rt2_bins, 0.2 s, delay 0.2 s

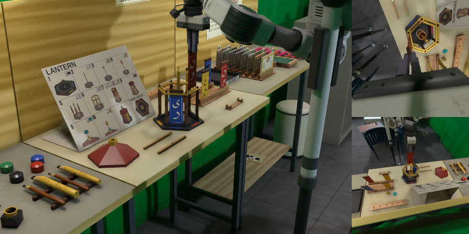R 602 261 298, 0 0 -100, 94 35 0, 7. Base. Camera -686 1158 677, 78 -50 -38, -54 -84 0

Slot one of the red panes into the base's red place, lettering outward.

0 128 128 123 128 128 128 255 128 128 128
